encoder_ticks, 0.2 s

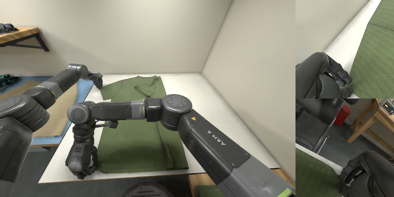R joints 90 -17 -90 74 119 -84 -83, 263 199 15, -3 1 -100, -99 14 3, 2, tips 16 41 122, 21 57 124, 4 59 124, -12 57 122, -28 59 110. L joints 93 28 -86 36 82 -47 -1, 765 320 17, 5 6 -100, -99 16 -4, 6, tips 14 -35 125, 21 -55 126, 4 -57 125, -13 -57 122, -28 -57 110. Torso joints 188. Base. Head -3 35. Camera 160 -2 473, 71 -4 -70, -5 -100 1
3070,1853,1024,2887,3405,1091,1104,2,16,41,122,21,57,124,4,59,124,-12,57,122,-28,59,110,3106,2370,1072,2463,2985,1509,2035,6,14,-35,125,21,-55,126,4,-57,125,-13,-57,122,-28,-57,110,188,0,0,2048,2014,2451

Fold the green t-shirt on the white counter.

3070,1853,1024,2883,3405,1089,1102,0,16,45,120,21,53,123,4,58,124,-12,56,122,-28,57,110,3105,2370,1072,2463,2985,1511,2034,0,15,-40,125,21,-48,125,4,-51,125,-13,-52,122,-28,-51,110,188,0,0,2048,2014,2452
